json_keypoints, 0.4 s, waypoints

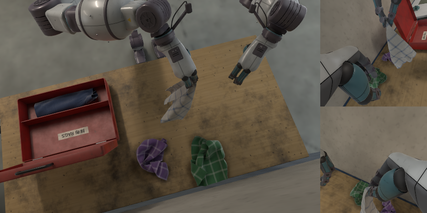R 869 -9 1258, 14 25 -96, 99 -1 14, 0, tips 22 51 154, 29 66 156, 7 59 154. L 866 185 1175, -3 -15 -99, -70 71 -9, 30, tips 22 -33 153, 30 -83 155, 6 -83 154. Base. Camera 1165 -187 2020, -29 6 -96, 30 95 -4
{"right": {"points": [852.2, -39.9, 1373.1, 858.7, -9.3, 1256.8, 878.5, -9.4, 1259.6], "thumb": [22.3, 50.7, 153.7], "index": [28.8, 65.7, 155.5], "middle": [6.7, 58.7, 153.7]}, "left": {"points": [870.3, 203.4, 1293.2, 848.9, 202.8, 1172.5, 883.8, 167.0, 1176.9], "thumb": [21.8, -32.6, 152.8], "index": [29.9, -83.0, 154.5], "middle": [5.7, -83.3, 154.3]}, "base": [0.0, 0.0, 0.000]}

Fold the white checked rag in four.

{"right": {"points": [852.4, -40.2, 1373.2, 858.8, -9.6, 1256.9, 878.6, -9.7, 1259.7], "thumb": [25.2, 84.1, 138.6], "index": [28.9, 41.4, 144.6], "middle": [6.6, 50.4, 148.4]}, "left": {"thumb": [21.7, -32.4, 152.9], "index": [30.1, -82.5, 154.8], "middle": [5.7, -82.9, 154.3]}}
